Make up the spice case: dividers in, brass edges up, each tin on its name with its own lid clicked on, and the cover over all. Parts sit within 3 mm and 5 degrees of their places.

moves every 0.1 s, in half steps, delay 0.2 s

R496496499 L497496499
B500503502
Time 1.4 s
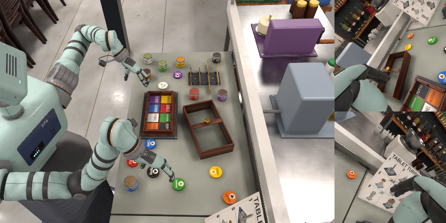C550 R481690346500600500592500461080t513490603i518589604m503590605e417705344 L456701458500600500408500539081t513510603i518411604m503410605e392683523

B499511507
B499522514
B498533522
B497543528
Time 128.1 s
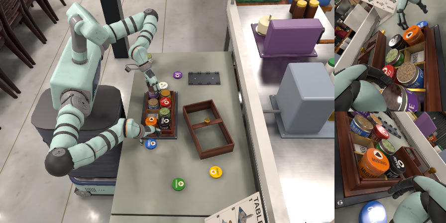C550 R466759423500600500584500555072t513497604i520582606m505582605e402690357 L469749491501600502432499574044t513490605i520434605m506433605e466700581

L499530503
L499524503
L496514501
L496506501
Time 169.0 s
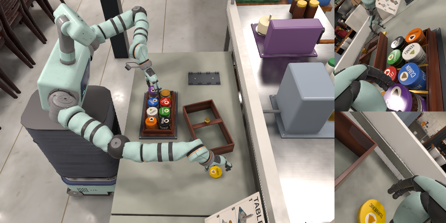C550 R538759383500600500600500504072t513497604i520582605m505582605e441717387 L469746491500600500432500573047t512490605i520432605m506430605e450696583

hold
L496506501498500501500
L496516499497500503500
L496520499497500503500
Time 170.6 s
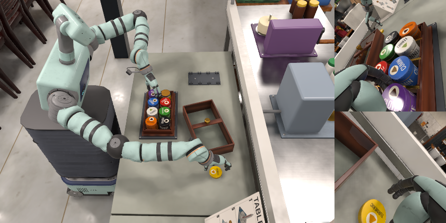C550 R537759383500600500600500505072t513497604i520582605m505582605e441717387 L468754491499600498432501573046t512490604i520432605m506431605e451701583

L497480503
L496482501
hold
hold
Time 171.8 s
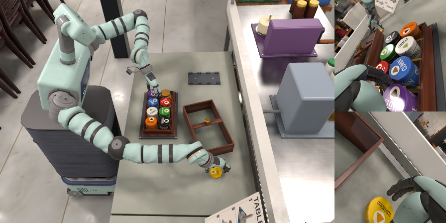C550 R538766384500600500600500504058t513504604i520574605m505575605e441720388 L469754491498600498432500573051t511493604i520431605m506429605e451701583

Rt500505500i500495500m500495500 L496480501t501511499i500490500m500489500
R495496504t500505500i500495500m500495500 L497464503t501508500i500492500m500492500
Rt500506500i499497500m500497500 L502452512t501504501m500497500
Rt501521497i499491499m500492498 L507446525500496500500i500499500m500501500
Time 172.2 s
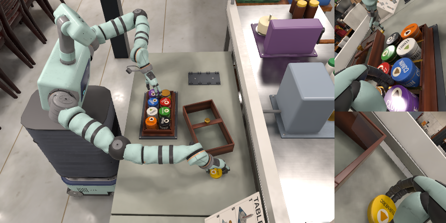C550 R538767384500600500600500505050t513507604i520570605m505570605e441720388 L469750491498600498432500573069t512501604i520422606m506420605e450698583

R496496501t502534492i498485498m500485496 L515444554500492500500t500498500
Rt503537490i498482497m500483495 L524446581502488499500
Rt503538489i498480497m500481495 L529452600501486497500
Rm500480495 L532460610502484499500
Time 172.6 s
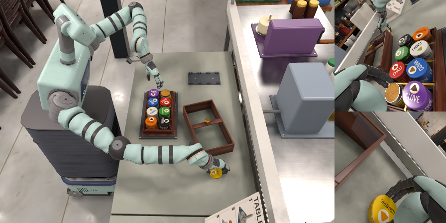C550 R538767384500600500600500505046t513510604i520569605m505570605e441720388 L472739502499600498428500569068t512501604i520421606m506420605e443691593

L533466613502484499500
L535474613502484499500
L532486605502484499500
R496492501 L528498592502486499500
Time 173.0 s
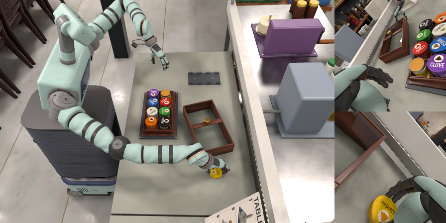C550 R538767384500600500600500505046t513510605i520568605m505569605e441720388 L480732527500600499420501560068t512500604i520421606m506420605e426688607

R495470504 L519512567504490499500
R493442509500498500500 L512522540502492499500
R484426522500496500500 L505514520
R476420540499492498500e485466476
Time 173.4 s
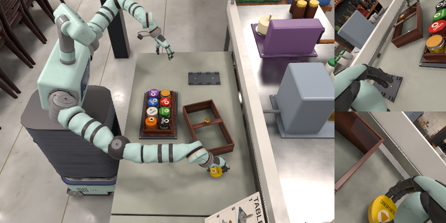C550 R537761385500600500600500505046t513510605i520568605m505569605e441718387 L485734542500600499416500554068t512500604i520421606m506420605e418689612

R464430566500488500500e479468471
R454444588503484501500 L497498499
R448460601503480501500
R446472608500478500500
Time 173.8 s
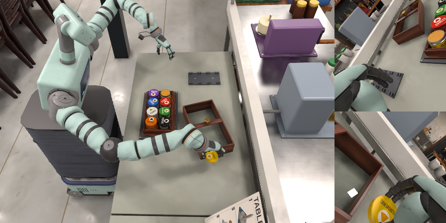C550 R530747398501600500599500513046t512510605i520568605m505569605e436711379 L485735543500600500415500553068t512500604i520421606m506420605e418690613

R444482613501478502500
R442488613503478501500
R442494613503478501500
R444498613503478501500
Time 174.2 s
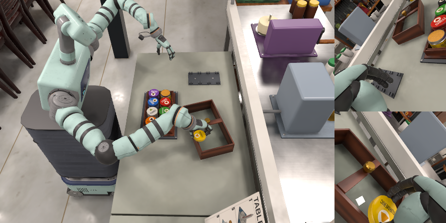C550 R519742422501600499596499529046t512510605i520568605m505569605e433710377 L485735543500600500415500553068t512500604i520421606m506420605e418690613

R445500615501478502500
R444502613501480502500
R444504613503480501500
R442504613503478501500
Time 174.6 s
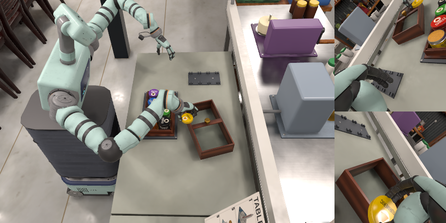C550 R507743446501600499590500543046t512510605i520568605m505569605e437710381 L485735543500600500415500553068t512500604i520421606m506420605e418690613

R443504611501478502500
R445504608501478502500t505538488m499481495
R445504608502480499500
R447504603502480499500
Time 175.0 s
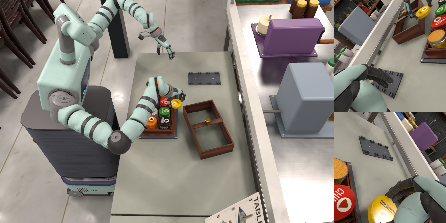C550 R494745471500600499582500558046t513510605i520568605m505569605e444711391 L485735543500600500415500553068t512500604i520421606m506420605e418690613

R456504585501484502500
R467504562501488502500
R481498532502492499500
R492498507t501537488
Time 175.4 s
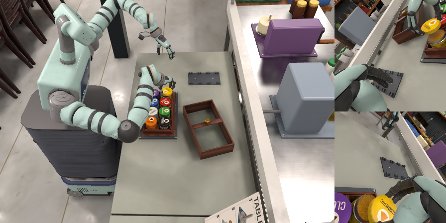C550 R485746490500600499574501567046t515510605i520569606m504569605e450712403 L485735543500600500415500553068t512500604i520421606m506420605e418690613

L497496497
hold
hold
hold
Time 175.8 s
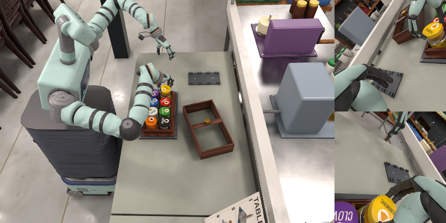C550 R484746492500600500573500568046t514510604i520568606m504569605e451713404 L485735543500600500415500553068t512500604i520421606m506420605e418690613

R499496498 L497496497
R501496496
hold
hold
hold
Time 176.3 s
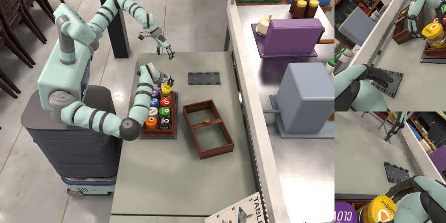C550 R485746491500600500573500568046t514510604i520568606m504569605e450713403 L485735543500600500415500553068t512500604i520421606m506420605e418690613

R497508499503500501500
R497516499505500502500t501537489m501481495
R497518499504502501500
R497518499
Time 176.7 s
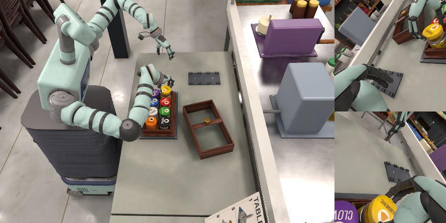C550 R485748491499600502573499568046t513510604i520568606m504569605e450715403 L485735543500600500415500553068t512500604i520421606m506420605e418690613

R497516499
R497514499
R497514499
R497514499
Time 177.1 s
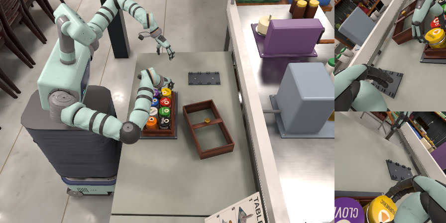C550 R485753491499600503574499567046t512510604i520568606m505570605e450718403 L485735543500600500415500553068t512500604i520421606m506420605e418690613

R497518499
R499524498
R499522498t505537488
hold
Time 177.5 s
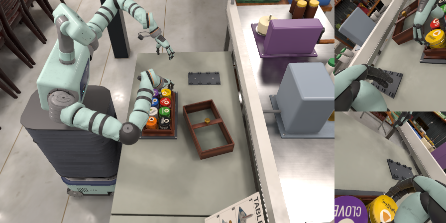C550 R484754492500600503574498567046t511510604i520568605m505569605e449719403 L484735543500600500415501553068t512500604i520421606m506420605e418690612

R499506496
R499496496
R499488498
R497480499
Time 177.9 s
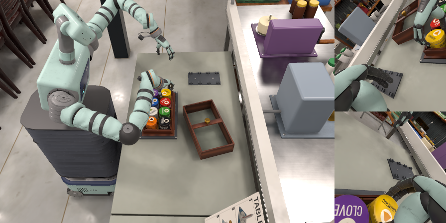C550 R485754492500600503574498567046t513510604i520568605m505569605e450719403 L485735543500600500415500553068t512500604i520421606m506420605e418690612

R495482498
R495490498
hold
hold
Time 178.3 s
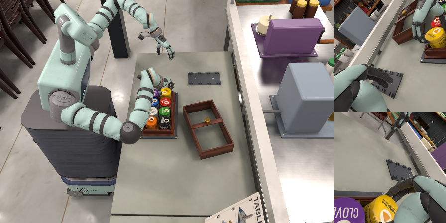C550 R484752491499600503574499567046t513510604i520568605m505569605e450717403 L485735543500600500415500553068t512500604i520421606m506420605e418690613

R497508499t502529494i499485498m500485497
R497516499t500510499i499495499m500495499
R497510499t500499500i500501500m500501500
Rt500499500
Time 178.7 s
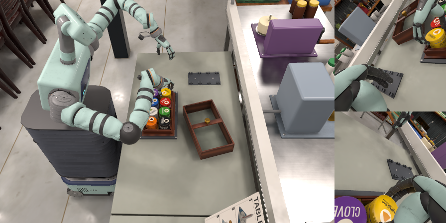C550 R484754492499600503574499567047t513509604i521568605m505570605e450718403 L485735543500600500415500553068t512500604i520421606m506420605e418690613

Rt500499500i500502500m500502500
R499496498t500499500i500502500m500502500
R499480498t501495499i500506500m500506500
R499464498t501489499i500511500m500510500
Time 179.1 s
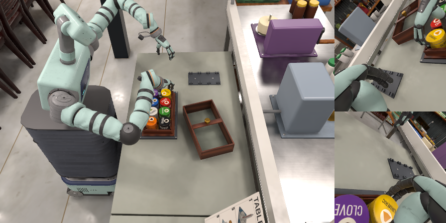C550 R485754492499600503574499567052t512507604i521570605m505572605e450719403 L485735543500600500415500553068t512500604i520421606m506420605e418690613

R507454489500498500500t500492500i499508500
R519452474500496500500t500496501i499504500m500504500
R539450453500494500500m500499500
R559454431500494500500t500501500
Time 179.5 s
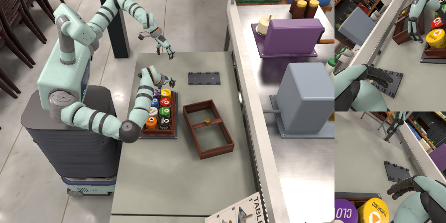C550 R487746489499600503573499568070t513498604i520580606m505581605e449713401 L485735543500600500415500553068t512500604i520421606m506420605e418690613

R572460416499492498500t500501500
R577466410497490499500
R578472407497490499500
R580478407499490498500
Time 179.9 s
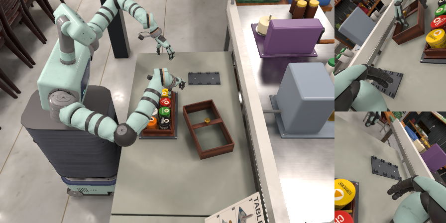C550 R502737472499600502568499573068t513499605i520580606m505579605e447710395 L485735543500600500415500553068t512500604i520421606m506420605e418690613

R582486406497490499500
R580494407497492499500
R575504412497492497500
R568516421497492497500
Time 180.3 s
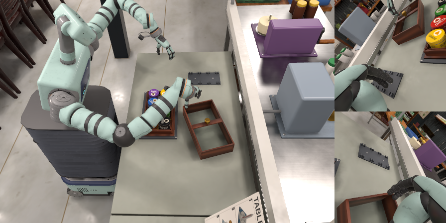C550 R521734452499600501562500578067t513499605i520580606m505579605e447710396 L485735543500600500415500553068t512500604i520421606m506420605e418690613

R546528444
R527534467497498499500
R512522485
hold
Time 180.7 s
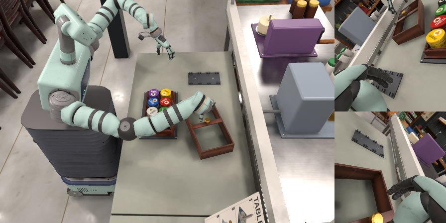C550 R532740439499600501559500581067t513499605i520580606m505579605e451710404 L485735543500600500415500553068t512500604i520421606m506420605e418690613

R496498499499500498500
hold
hold
hold
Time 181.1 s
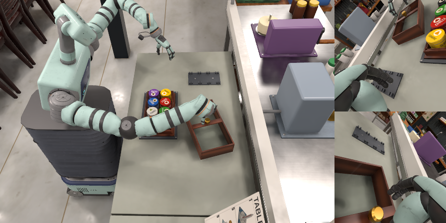C550 R533741438500600500559500581067t513499605i520580606m505579605e451711404 L485735543500600500415500553068t512500604i520421606m506420605e418689613

hold
hold
R494496502
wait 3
R496516499t500505500i500496500m500495500
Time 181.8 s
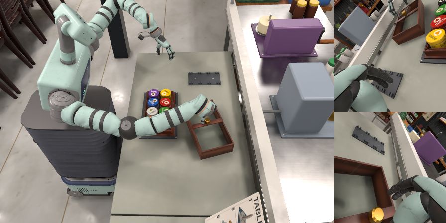C550 R533741438500600500559500581067t513499605i520580606m505579605e451711404 L485735543500600500415500553068t512500604i520421606m506420605e418690613

R496534499
R496536499i500496500m500495500
R496530499t500505500i500496500m500495500
R496516499t500505500i500496500m500495500
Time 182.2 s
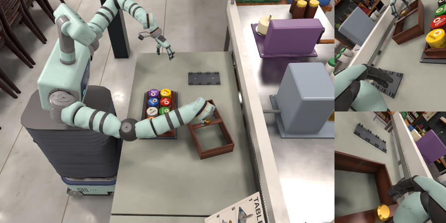C550 R533748438500600500559500581059t513503605i520576606m505575605e450714403 L485735543500600500415500553068t512500604i520421606m506420605e418690613

Ri500496500m500495500
Rt500504500i500496500m500495500
Rt500504500i500496500m500495500
R497498499t500504500i500496500m500495500
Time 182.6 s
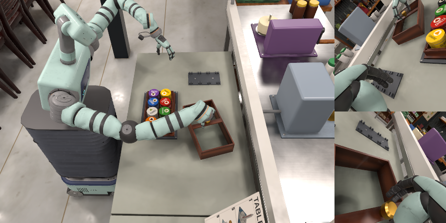C550 R533750439500600500559500581049t513508605i520571606m505569605e450716403 L485735543500600500415500553068t512500604i520421606m506420605e418689613

Rt500504500i500496500m500495500
Rt500504500i500495500m500495500
Rt500504500i500495500m500495500
Rt500504500i500495500m500495500
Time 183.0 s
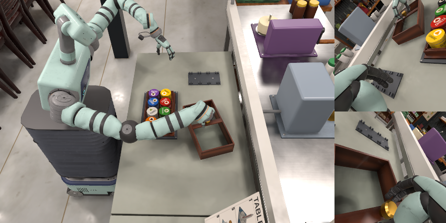C550 R533750438500600500559500581039t513513605i520566606m505563605e450716403 L485735543500600500415500553068t512500604i520421606m506420605e418690613

Rt500504500i500494500m500495500
Rt500504500i500494500m500495500
Rt500504500i500494500m500495500
Rt500505500i500494500m500495500
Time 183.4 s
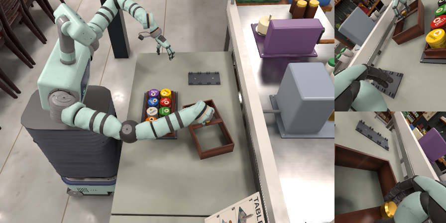C550 R533750438500600500559500581028t513517605i520559606m505557605e450716403 L485735543500600500415500553068t512500604i520421606m506420605e418690613

Rt500505500i500494500m500495500
Rt500505500i500494500m500494500
Rt500505500i500494500m500499500
Rt500505500i500498500
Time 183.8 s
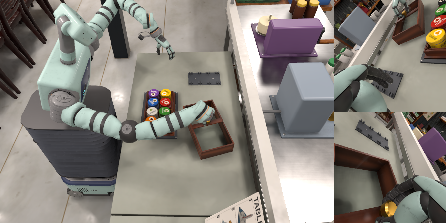C550 R533750439500600500559500581017t513522605i520553606m505552606e450716403 L485735543500600500415500553068t512500604i520421606m506420605e418690613

Rt500503499i500497499m500497499
R496496499t500507498i499495498m500494498
Rt501511496i499493497m500492496
R496496499m500493497
Rt501512497i499493498m499493497
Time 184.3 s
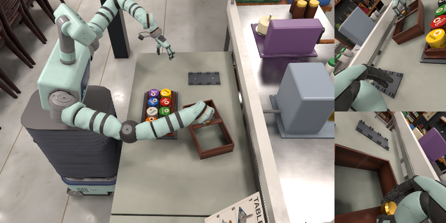C550 R533750439500600500559500581013t513524604i520550605m506550605e450716403 L485735543500600500415500553068t512500604i520421606m506420605e418690613

Rm499494498
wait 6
R496494499
R496492499
hold
L497496499
hold
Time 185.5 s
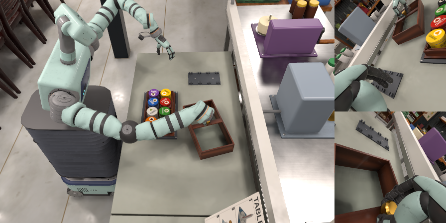C550 R533750438500600500559500581012t513525604i520550605m505549605e450716403 L485735542500600500415500553068t512500604i520421606m506420605e418689613

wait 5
Rt500512497
hold
hold
hold
hold
R494478500
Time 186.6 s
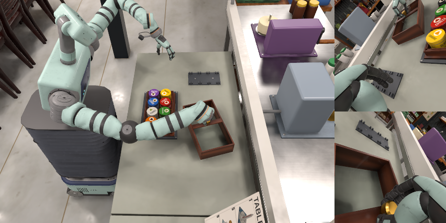C550 R533750438500600500559500581012t513525604i520550605m505549605e450716403 L485735542500600500415500553068t512500604i520421606m506420605e418689613

R492462501
R483452506
R472444512500502500500
R462440518500506500500
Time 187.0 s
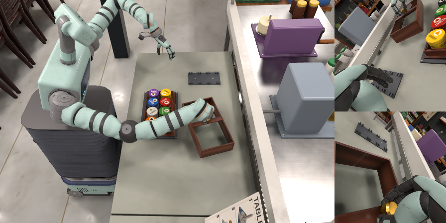C550 R531745439500600500559500581012t512525604i520549605m505549606e450714402 L485735542500600500415500553068t512500604i520421606m506420605e418689613

R451442523500508500500
R442450529500508500500e481480464
R439456532500508500500e480478467
R437460532503508501500
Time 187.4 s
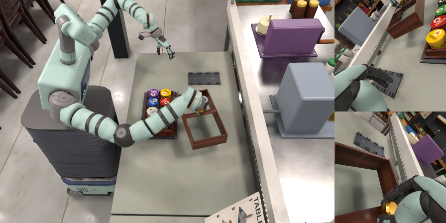C550 R522734444501600499563500578012t512525604i520549605m505549606e446710393 L485735542500600500415500553068t512500604i520421606m506420605e418689613

R433464534503508501500
R432468534501508502500
R432470534501510502500
R432476534501510502500
